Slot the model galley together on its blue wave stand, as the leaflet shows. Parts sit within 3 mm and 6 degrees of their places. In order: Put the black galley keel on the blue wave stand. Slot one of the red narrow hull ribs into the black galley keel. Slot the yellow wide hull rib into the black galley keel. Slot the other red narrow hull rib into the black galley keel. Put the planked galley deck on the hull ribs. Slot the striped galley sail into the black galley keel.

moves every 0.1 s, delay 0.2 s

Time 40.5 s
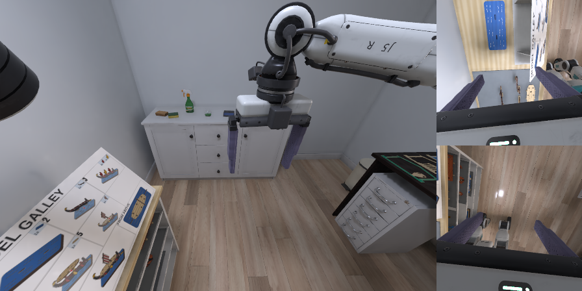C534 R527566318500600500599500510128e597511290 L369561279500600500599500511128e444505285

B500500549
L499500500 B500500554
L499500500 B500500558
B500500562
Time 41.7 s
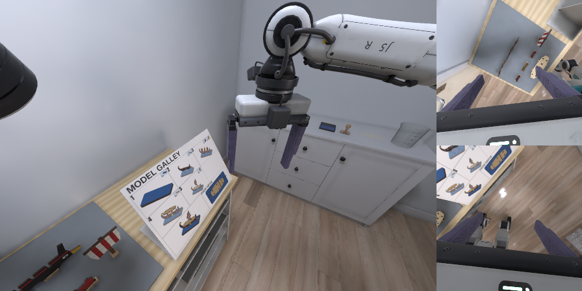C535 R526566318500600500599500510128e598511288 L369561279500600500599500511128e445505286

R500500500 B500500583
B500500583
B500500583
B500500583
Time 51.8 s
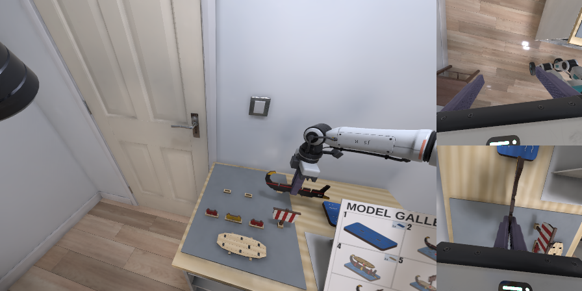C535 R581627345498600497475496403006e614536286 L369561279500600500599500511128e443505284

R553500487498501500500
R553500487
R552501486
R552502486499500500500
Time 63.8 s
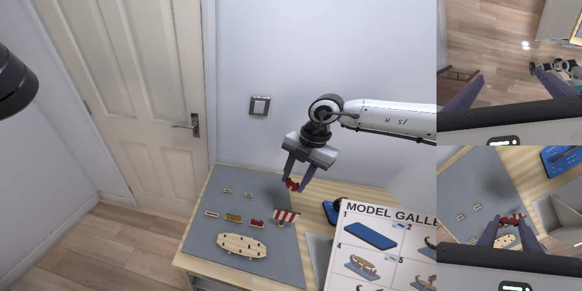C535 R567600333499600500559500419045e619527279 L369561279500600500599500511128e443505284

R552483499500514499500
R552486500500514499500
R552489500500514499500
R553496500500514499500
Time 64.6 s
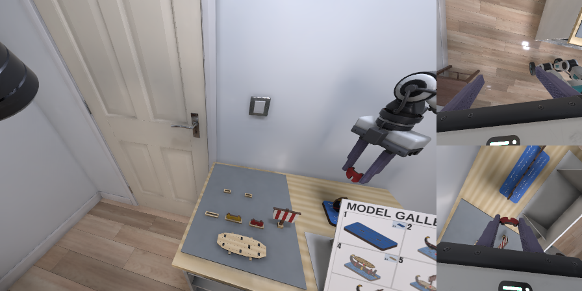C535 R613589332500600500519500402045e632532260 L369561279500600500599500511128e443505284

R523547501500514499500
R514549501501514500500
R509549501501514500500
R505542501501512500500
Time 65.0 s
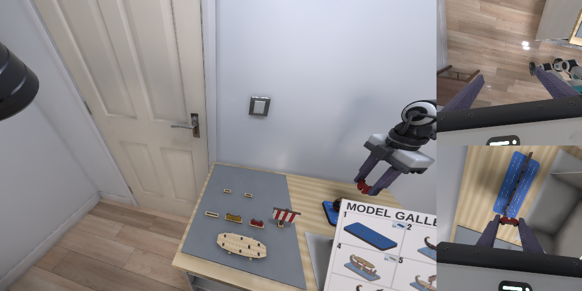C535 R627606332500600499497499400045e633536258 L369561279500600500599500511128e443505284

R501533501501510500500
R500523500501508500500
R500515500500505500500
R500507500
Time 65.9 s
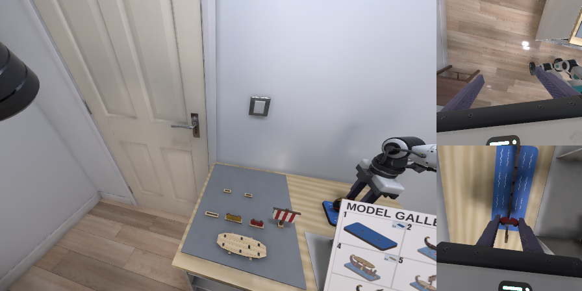C535 R630629332500600500474500404045e632541260 L369561279500600500599500511128e443505284

R500505501500499499500
R500505501
R500505500
R500505499
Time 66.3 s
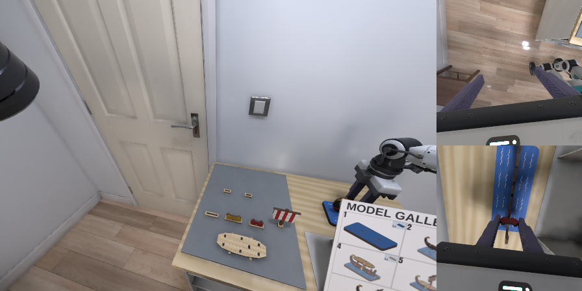C535 R630630333501600500474500403045e632541261 L369561279500600500599500511128e443505284

R500506499
R500506500
R500505501
R500505500
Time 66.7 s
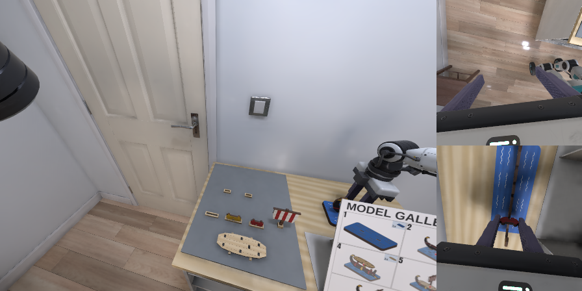C535 R630633332502600500474500403045e632541262 L369561279500600500599500511128e443505284

R500506500
R500506500
R500505500
R500505500
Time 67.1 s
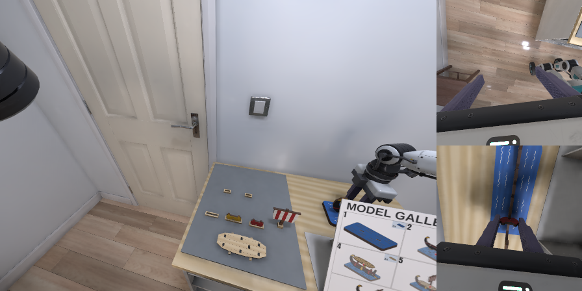C535 R630635333502600500474500403045e631542262 L369561279500600500599500511128e443505284

R500506500
R500506500
R500505500
R500504500
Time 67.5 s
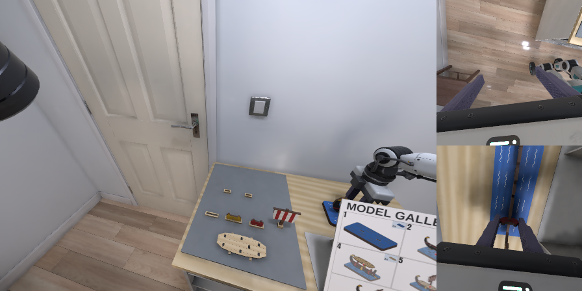C535 R630638333501600500474500403045e631542263 L369561279500600500599500511128e443505284

hold
hold
R500500500500500500515
Re499497500
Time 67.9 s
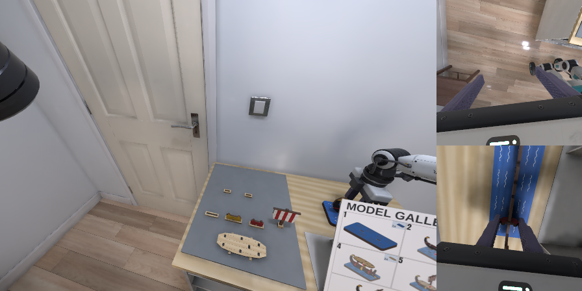C535 R630639333502600500474500403045e631543264 L369561279500600500599500511128e443505284

hold
hold
R500499500
R500492500
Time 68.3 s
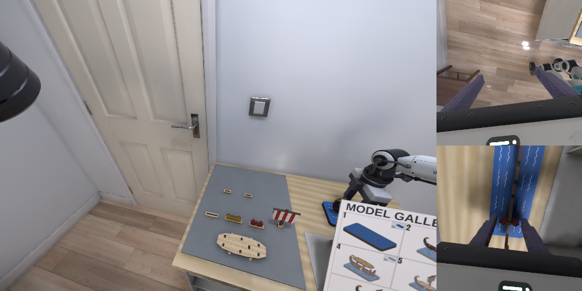C535 R630640333502600500474500403060e631543264 L369562279500600500599500511128e443506285

R500484500
R500477500
R496474500500499500512
R486475502500496500500
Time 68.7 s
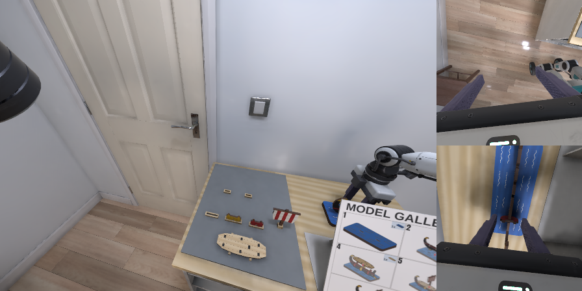C535 R630635333502600500474500403060e631542262 L369562279500600500599500511128e443506285

R474476503500492500500
R463479503499487500500
R457483503499484500500e495491508
R454487502500483500500e494492511
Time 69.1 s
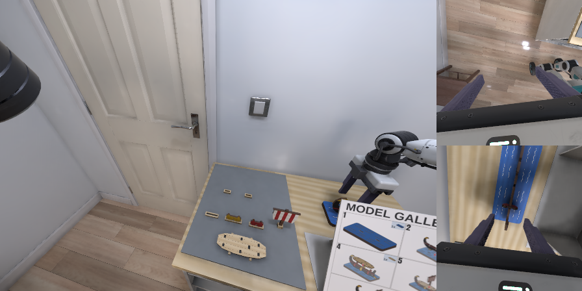C535 R622624333502600501483501401072e632540260 L369562279500600500599500511128e443506285

R453488501500482501500e493492512
R453490499499482501500
R452491499499482501500
R452493499500483501500
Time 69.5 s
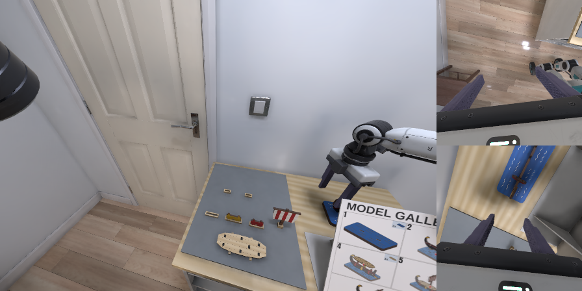C535 R601617334501600501511501401072e629536265 L369561279500600500599500511128e443505284

R452495498500483500500
R452496497500482500500
R452497497499482501500e482490521
R452499497499483501500
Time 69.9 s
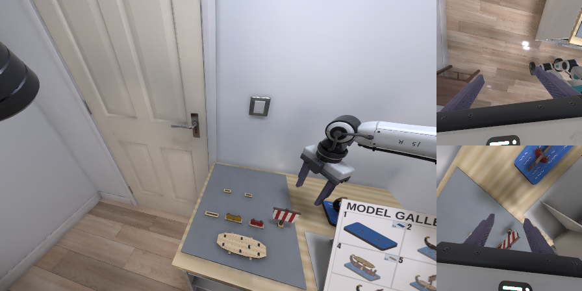C535 R580614334502600501537500407072e624533273 L369561279500600500599500511128e443505284

R451500497500483501500
R452502496500482501500
R452504496500482501500
R452507496500483501500
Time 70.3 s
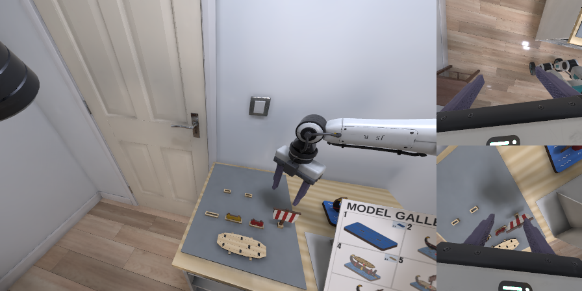C535 R558614332501600500561500421072e615530283 L369561279500600500599500511128e443505284

R453510496500483500500e469500522
R455513496500482500500e467502521
R456517496500482501500e467506519
R459521496500483501500
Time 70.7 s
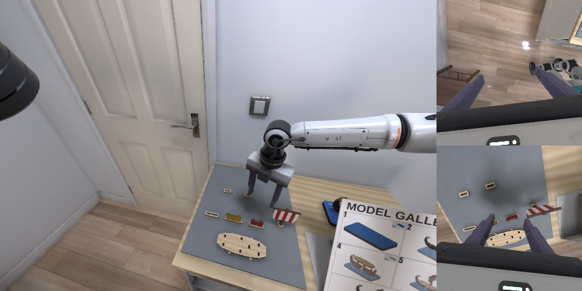C535 R537618330501600500580499440072e602530294 L369561279500600500599500511128e443505284

R464524496500483501500
R473524497500484501500
R483522498500487501500
R491517499500491500500
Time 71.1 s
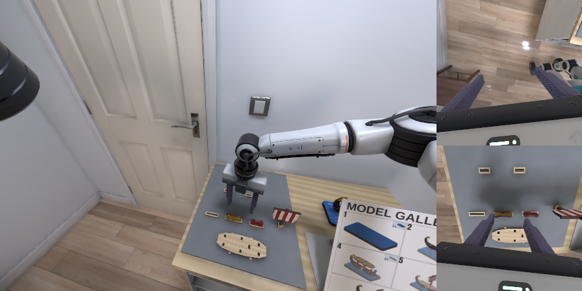C535 R520627329500600500593500464072e587534302 L369561279500600500599500511128e443505284

R496512500501495500500
R499506500
hold
R500500500500500500500
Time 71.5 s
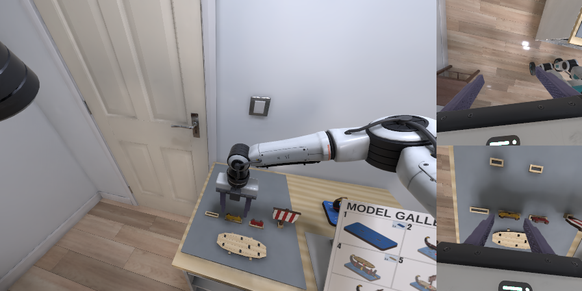C535 R516634328500600500597500475072e581539304 L369561279500600500599500511128e443505284

hold
R500502500
R501510500
R500518500
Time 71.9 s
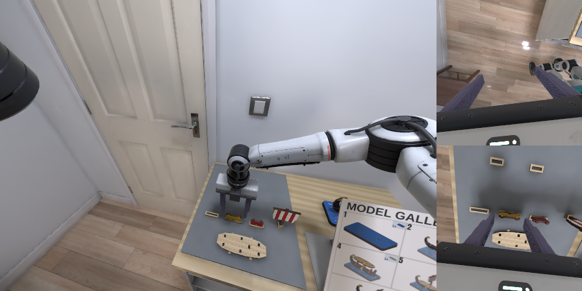C535 R516634328500600500597500475072e581539304 L369561279500600500599500511128e443505284

R500519501500499501500
R500515501
R500510500500500500500
R500506499
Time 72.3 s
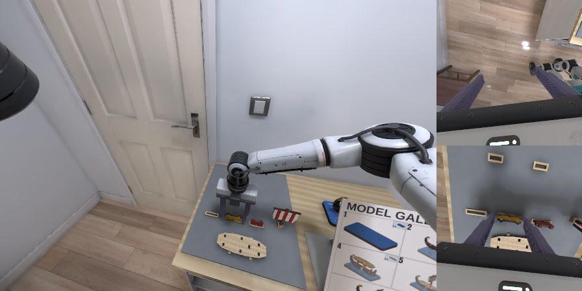C535 R516641329500600500597500476072e581543304 L369561279500600500599500511128e443505284

R500502500
hold
R500500500500500500473
hold
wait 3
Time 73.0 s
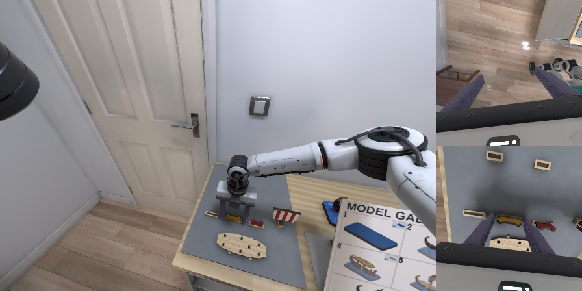C535 R516644328500600500597500476072e580544304 L369561279500600500599500511128e443505284

hold
hold
hold
R500494500
R500486500
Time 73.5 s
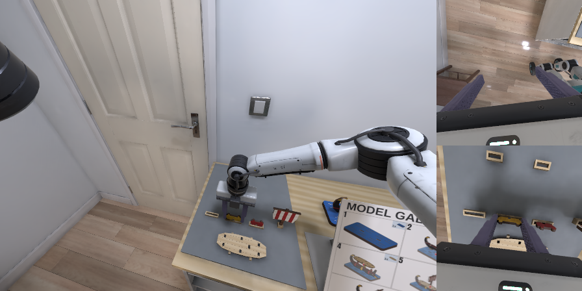C535 R516644328500600500597500476057e580544304 L369561279500600500599500511128e443505284

R500479500
R502475501500501500500
R511471503500504500500e513480495
R522469505499507500500
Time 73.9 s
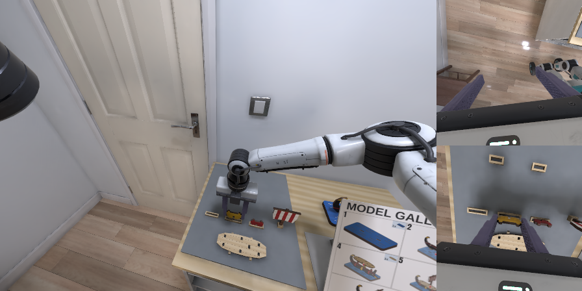C535 R516637328500600500597500476057e581541304 L369561279500600500599500511128e443505284

R534471507499511500500
R541474508499515500500
R545478507500516499500
R547480506500516499500
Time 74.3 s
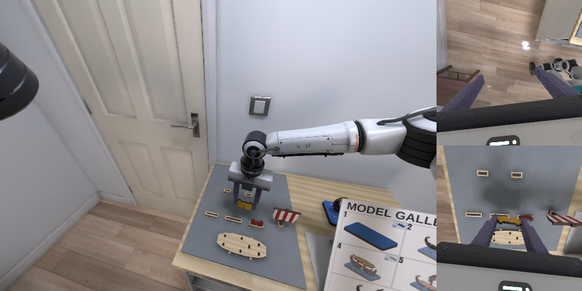C535 R528623331499600500593501463057e591533300 L369561279500600500599500511128e443505284

R548483505500517500500
R549485504499517500500
R549487503499516499500e527496477
R549488503500516499500e525496476
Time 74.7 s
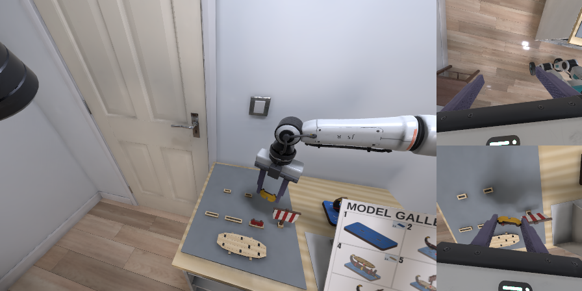C535 R549615333499600500580501440057e607530291 L369561279500600500599500511128e443505284

R550490502500516499500e524499475
R551492501500516499500
R551494500500516499500
R551495500500516500500
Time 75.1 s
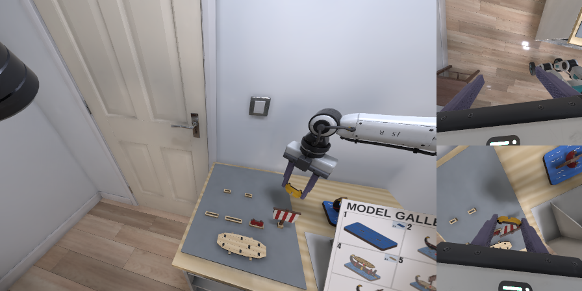C535 R571610334499600500563501422057e619530279 L369561279500600500599500511128e443505284

R551496499500516500500
R552498499499516499500
R552501498499516499500
R551503497500517499500
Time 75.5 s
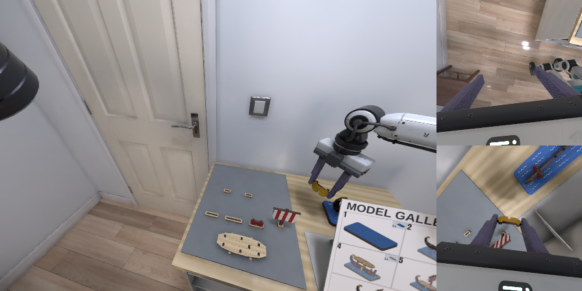C535 R594608334499600500541501409057e628533268 L369561279500600500599500511128e443505284

R551506497500517499500e508504483
R550508496500516499500e506502487
R549511496500516499500
R548516495500516499500
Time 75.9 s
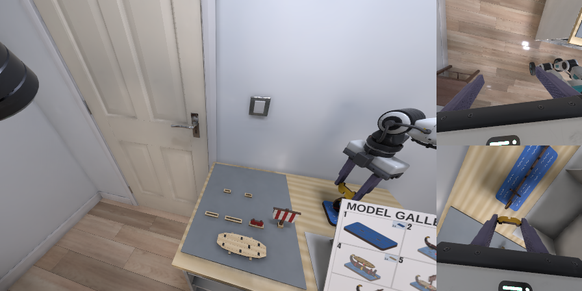C535 R617610333499600500517500401057e632536260 L369561279500600500599500511128e443505284

R544522495500516499500
R538525495501516499500
R528526496501514499500
R518525497501512500500
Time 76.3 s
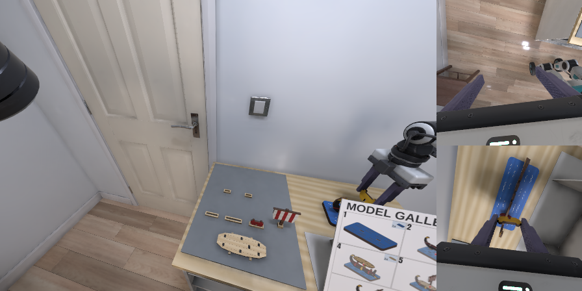C535 R638618330499600499492499400057e633539257 L369561279500600500599500511128e443505284

R509520499500509500500
R503514499500505499500
R500507499500502499500
hold
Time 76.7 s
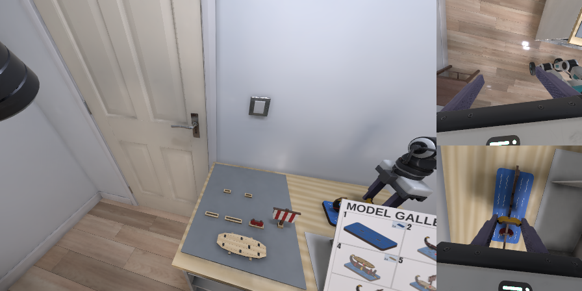C535 R645628329500600500475500403057e633541257 L369561279500600500599500511128e443505284

hold
hold
R500502501
R500504501
R500505500
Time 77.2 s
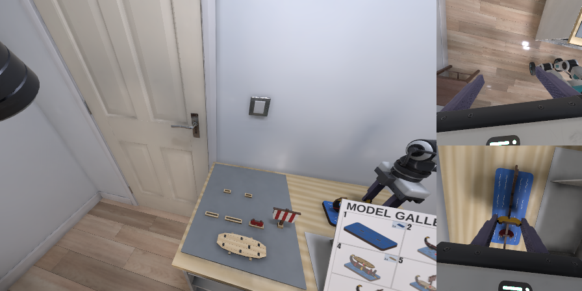C535 R645629329500600500474500403057e633541257 L369561279500600500599500511128e443505284

R500505500
R500505500
R500505500
R500506500
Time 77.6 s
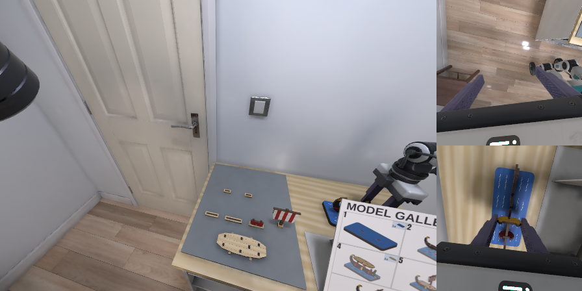C535 R645631329500600500474500403057e633542258 L369561279500600500599500511128e443505284

R500506500
R500505500
R500505500
R500506500
